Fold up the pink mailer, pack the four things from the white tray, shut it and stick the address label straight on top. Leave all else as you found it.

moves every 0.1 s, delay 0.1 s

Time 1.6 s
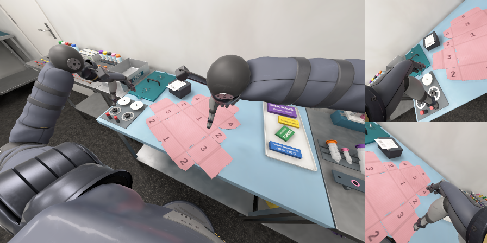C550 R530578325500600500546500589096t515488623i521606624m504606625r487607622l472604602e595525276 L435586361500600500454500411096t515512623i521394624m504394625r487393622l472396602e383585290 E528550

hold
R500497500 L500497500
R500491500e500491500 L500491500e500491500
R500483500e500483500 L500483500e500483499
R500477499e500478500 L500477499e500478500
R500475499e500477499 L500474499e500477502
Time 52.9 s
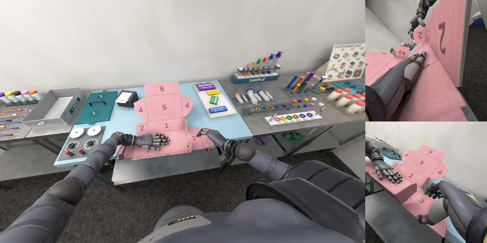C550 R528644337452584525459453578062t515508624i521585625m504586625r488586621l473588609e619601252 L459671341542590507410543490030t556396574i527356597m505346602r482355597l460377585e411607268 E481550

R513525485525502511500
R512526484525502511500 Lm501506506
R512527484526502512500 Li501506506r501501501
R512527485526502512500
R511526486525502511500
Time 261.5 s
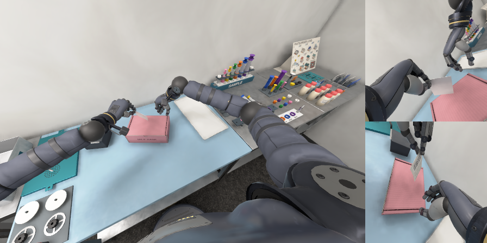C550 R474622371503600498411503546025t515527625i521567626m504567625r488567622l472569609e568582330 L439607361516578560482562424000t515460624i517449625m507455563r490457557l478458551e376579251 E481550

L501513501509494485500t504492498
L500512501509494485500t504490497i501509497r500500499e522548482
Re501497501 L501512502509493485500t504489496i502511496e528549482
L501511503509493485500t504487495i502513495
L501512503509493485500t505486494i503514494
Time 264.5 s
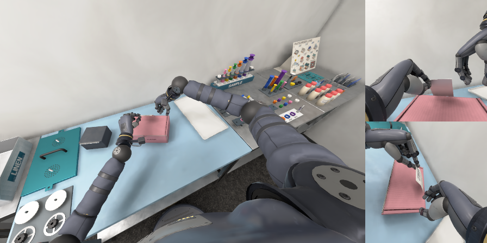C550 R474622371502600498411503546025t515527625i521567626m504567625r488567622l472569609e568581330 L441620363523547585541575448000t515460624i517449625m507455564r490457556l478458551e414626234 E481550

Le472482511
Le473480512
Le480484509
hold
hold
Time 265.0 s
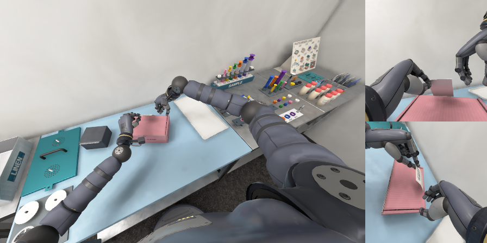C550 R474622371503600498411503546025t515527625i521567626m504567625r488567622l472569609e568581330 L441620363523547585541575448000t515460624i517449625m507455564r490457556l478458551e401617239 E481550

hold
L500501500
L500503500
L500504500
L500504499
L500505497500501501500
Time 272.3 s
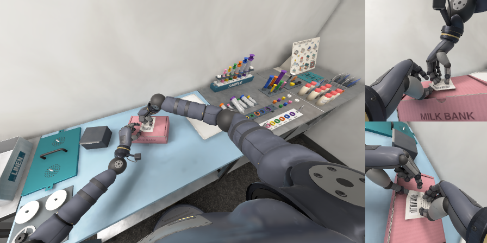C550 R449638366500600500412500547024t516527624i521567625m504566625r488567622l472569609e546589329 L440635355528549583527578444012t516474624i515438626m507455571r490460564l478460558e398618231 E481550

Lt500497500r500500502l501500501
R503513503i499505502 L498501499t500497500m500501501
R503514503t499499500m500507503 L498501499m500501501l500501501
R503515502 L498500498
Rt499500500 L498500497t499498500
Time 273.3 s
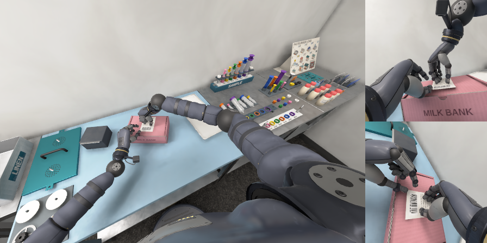C549 R449638366500600500412499547025t515527624i521567626m504567625r488567622l472569609e546589329 L439634352528549582527578444007t515469624i515438626m506456574r490460566l478461560e397617229 E481550

L498501498
Ri500506501 L498501499
Rm500505502
hold
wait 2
Rt501500500
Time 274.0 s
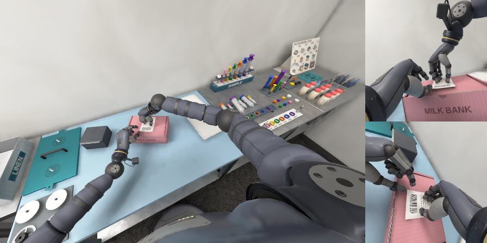C549 R449638366500600500412499547026t515527624i521567626m504568625r488567622l472569609e546589329 L439634350528549582527578444006t515468624i515438626m506456574r490460566l478461560e396617228 E481550

Rm499504503 L499503504
L498504505
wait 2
Ri500506501 L500502503
hold
L498501503498499500500
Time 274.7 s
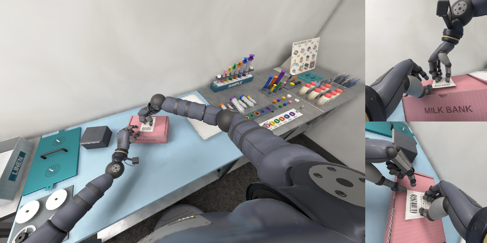C549 R449638366500600501412499547025t515527624i521567625m504567625r488567622l472569609e546589329 L438635351528549582527578444006t515468624i515438626m506456574r490460566l478461560e396617228 E481550

Rm500504503 L493499506493499501500
R503514502t499500500 L489496510487500502500e481482511
R503513502 L487494513484501502500e469467522
R502513501i501506501 L486495513482501501500
R502512501 L485498512482500501500
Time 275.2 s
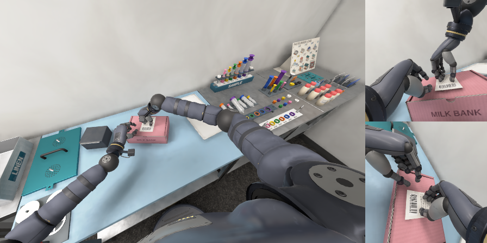C549 R449638366500600501412500547025t515527624i521567625m504567625r488567622l472569609e546589329 L434633354527564572525567431006t515468624i515439626m506456574r490460566l478461560e389610233 E481550

L485501512485500502500
R502511500i500505501 L485506512490500501500
L485511513
R502510500i500503500 L490514509
R501510499m500504502 L496514504
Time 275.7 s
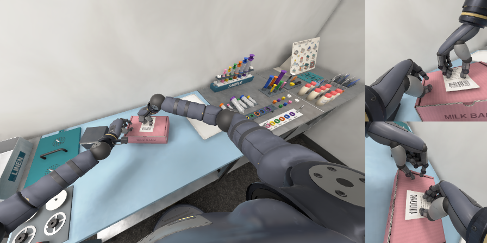C549 R449638366501600501412500548026t515527624i521568626m504567626r488567622l472569609e546589329 L426636359526576559525554419006t515468624i515439626m506456574r490460566l478461560e381597242 E481550

L500510502
Ri500501501
L499506502t499505501
R501510500i500499501 Lt498506502
R501510500i500499500 Lt498507502
Ri500498500 L500508502t497509502
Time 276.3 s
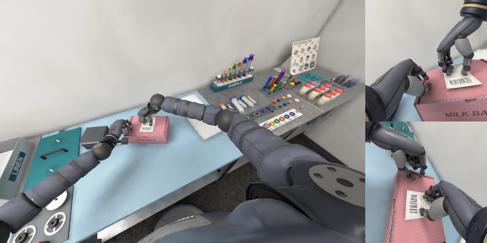C549 R449638366501600501412500548027t515527624i521570626m504568626r488567622l472569609e545589329 L426638359526576559524554420001t517463623i515439626m506456574r490460566l478461560e382599242 E481550

R501509499m500503501 L500513502t497510502
R501509493i500497499 L499513502t496511502
R501509485m500502501 L499512502t495514503
R500509480i500497499m500501501 L500511502499500500500t494517504
R500508479i500499500m500500501 Lt494519504
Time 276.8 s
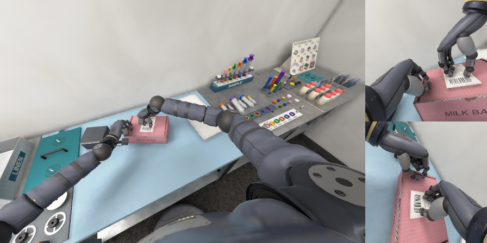C549 R449638362501600501412501548026t515527624i521567625m504569626r488567622l472569609e546590329 L426639359526576560524555420000t518460622i515439626m506456574r490460566l478461560e383600242 E481550

R505508482t501500500m501500501 Lt493520504
R512508487i500501500 Lt493522504
R518508494m501499500 Lt492523504
R521508499 Lt492525504
R518508509m500497500 Lt491526504
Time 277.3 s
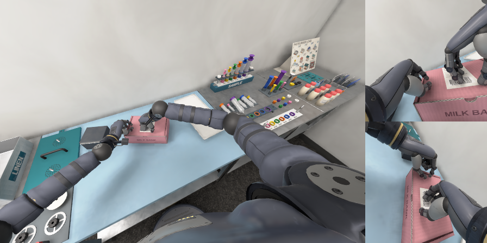C549 R454639354501600501412501548026t515527624i521567625m505569626r488567622l472569609e553592328 L426639360526576560524555420000t517461622i515439626m506456574r490460566l478461560e383600242 E481550

R512507518 Lt491528504
R507507525m499498501 L499512501t491529504
R503507527 Lt491529503
R501507528i500501501m499502502 Lt491530503
R501507528i500503502m499504502 Lt490531502
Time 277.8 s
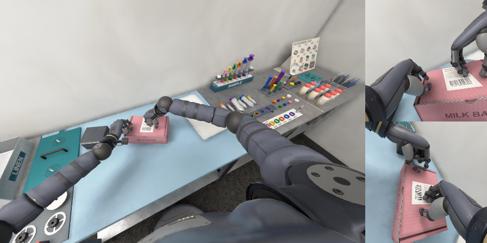C549 R458639363501600500412501547022t515527624i521564624m504563624r488567622l472569609e555591329 L426638360526576560524555420000t516463623i515439626m506456574r490460566l478461560e383600243 E481550

R501507528m500506502 Lt490532502
R501507528i500505502m500507502 Lt490533502
R502508521i500506502 Lt490534502
Ri500507501m500507503
Ri500508501m500506502 Lt490535501
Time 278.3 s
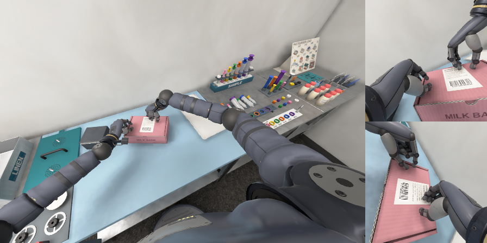C549 R458638373501600500412501547022t515527624i521563625m504565625r488567622l472569609e551589330 L426638360526575560524555420002t516464624i515439626m506456574r490460566l478461560e383600243 E481550

hold
Rt500498500i500509501m499508502r500502500l500502500 L499515500t490537500i500498500
R500503504t500497500i500510501m499509502r500503500e500496502 L499508500t490536500
R500496504i499510501m499509502l500502500 L499500499
R499489504t500499500i499507501m499507502 L499493499
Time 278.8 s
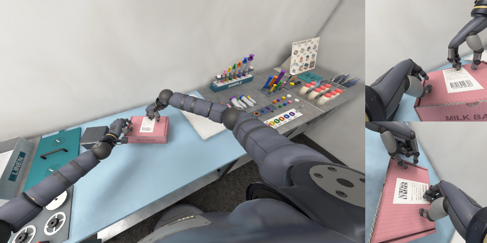C549 R458638374502600500412502548032t515525624i521572626m504571626r488569622l472571609e551588330 L426637360526576560524555420009t514471624i516437625m506456574r490460566l478461560e382599243 E481550

R499484502i500498500m500502500 L499489498t493526500
R500486500i501495499m500496499 L500491497t495517500
Ri501494499m501495498 Lt499505500
Rm501495499 Lt502495500
Lt503489501
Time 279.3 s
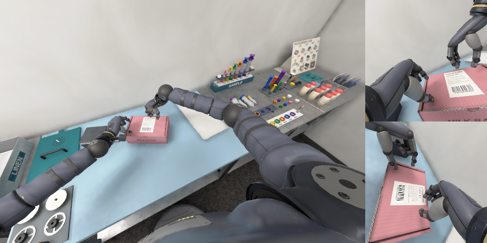C550 R459632374502600499412502548032t515524624i521571625m504572626r488570622l472571609e552585331 L426632359526577559524554419034t507496625i516437626m506456574r490460566l478461560e380595242 E481550

R500501500m500499500 Lt505481500
Lt506481499
L501499499t505485499
L502498498
L501498498t501496499
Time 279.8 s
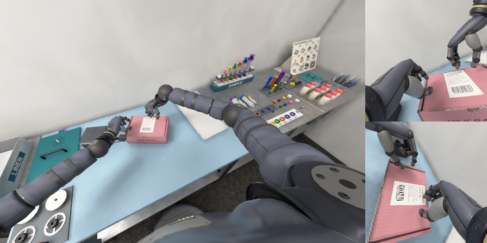C550 R459633373502600499412502548030t515524624i521570625m504569625r488570622l472571609e552585330 L427632359526576559524554419011t515472625i516437626m506456574r490460566l478461560e380595242 E481550

L500499499
hold
hold
R516493489501503503500t500497500i500503500m500503500r500503500l500504500 L491492493t500504500i500496500e491489494
R533486479502505505500t500488500i500512500m500512500r500512500l501510500 L481485486t500512500i500488500
R541483474503506506500t500481500i500519500m500516500r500517500l500518500 L477481482t500520500i500480500
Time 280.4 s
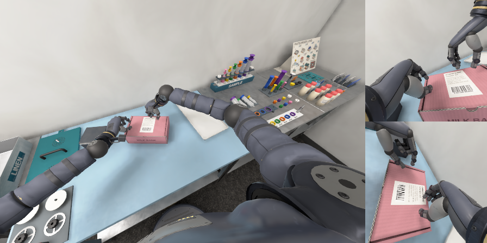C550 R461632372501600500413501549031t515524624i521570625m504570625r488571622l472572609e556585330 L426631357526576559525554419009t515470624i516436625m506456574r490460566l478461560e379593240 E481550

R540483473503506507500m500515500 L478481482t500518500i500482500
R539484474503506507500r500509500 L476482484t500512500
R539484475502506506500l500502499 L475483484
R539484475502506506500l500502499 L475483484
R539484474503506506500e548489478 L477482484i499499500
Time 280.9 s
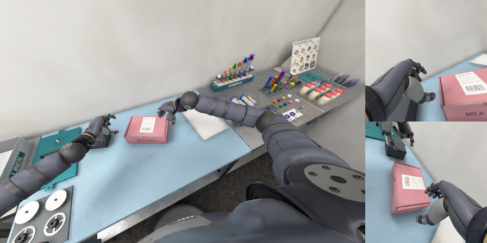C550 R482623358489599506420487558068t515505624i521589625m504588626r488589622l472588609e585587322 L412621348526576559525554419041t515491624i516415626m506456574r490460566l478461560e371583229 E481550

R539484474503506506500 L477481483
R537484476502506506500 L478483484500501500500
R523491485 L486490491
R507497495500501501500 L495497497
R499501501 L499501501
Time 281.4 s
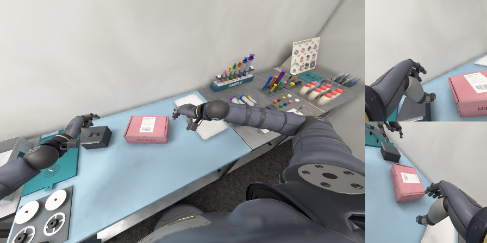C549 R500614347479597513428476565069t515505624i521589625m504588626r488589622l473587610e607580311 L401612341526576559524554419042t515492624i515415626m506456574r490460566l478461560e366573220 E481550

hold
hold
hold
hold
L501500499
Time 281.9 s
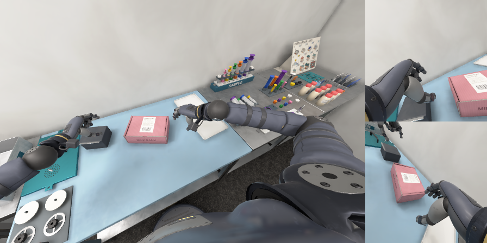C550 R500615346480597512428477565069t515505624i521589625m504588626r488589622l473587610e607580310 L401612341527576559524554419042t515492624i515415626m506456574r490460566l478461560e366572219 E481550

hold
hold
hold
L500500500
hold
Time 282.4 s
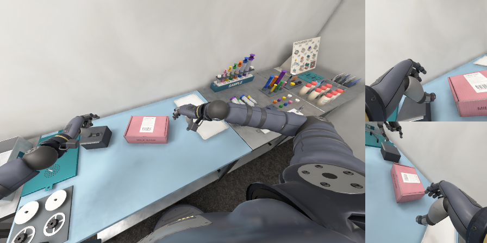C550 R500615346480597512428477565069t515505624i521589625m504588626r488589622l473587610e607580310 L401612340527576559524554419042t515492624i515415626m506456574r490460566l478461560e366572219 E481550

hold
hold
hold
hold
hold
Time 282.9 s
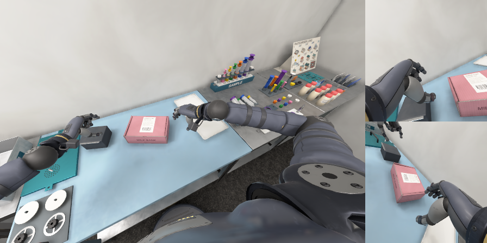C550 R500615346480597512428477565069t515505624i521589625m504588626r488589622l473587610e607580310 L401612340526576559524554419042t515492624i515415626m506456574r490460566l478461560e366573219 E481550

hold
hold
hold
hold
hold
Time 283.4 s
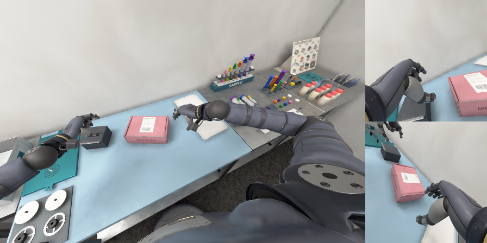C550 R500615346480597512428477565069t515505624i521589625m504588626r488589622l473587610e607580310 L401612340526576559524554419042t515492624i515415626m506456574r490460566l478461560e366573219 E481550

done
